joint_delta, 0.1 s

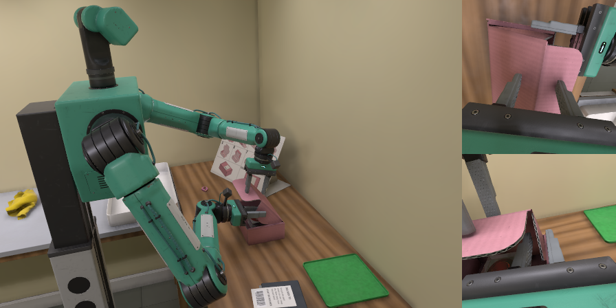R joints 24 20 -80 105 -53 -81 90, 516 -15 129, 99 -3 -17, -4 -100 -1, 22. L joints 62 22 -75 94 77 -101 -24, 519 49 186, -24 1 -97, -97 6 24, 56. Torso joints 776. Base. Camera 145 -1055 807, 23 90 -37, 96 -27 -5

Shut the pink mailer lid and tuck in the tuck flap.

R500500501501502500500500 L498500499501498502500500 B500500500
